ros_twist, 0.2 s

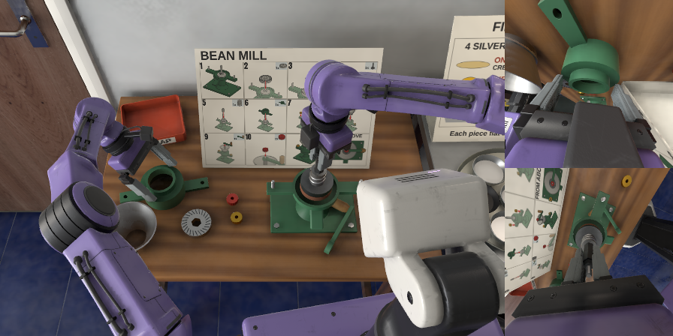R 449 -35 216, 0 0 -100, -94 -34 0, 18. L 558 312 61, -30 -49 -82, 86 -52 0, 94. Base. Camera -34 160 979, 54 -6 -84, -16 -99 -3

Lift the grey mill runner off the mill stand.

right_twist: {linear: {x: 0.000, y: 0.000, z: 0.069}, angular: {x: 0.00, y: 0.00, z: 0.00}}
right_gripper: {position: 0.000}
left_twist: {linear: {x: 0.030, y: 0.045, z: 0.079}, angular: {x: 0.00, y: 0.00, z: 0.00}}
left_gripper: {position: 0.094}
cmd_vel: {linear: {x: 0.000, y: 0.000}, angular: {z: 0.00}}
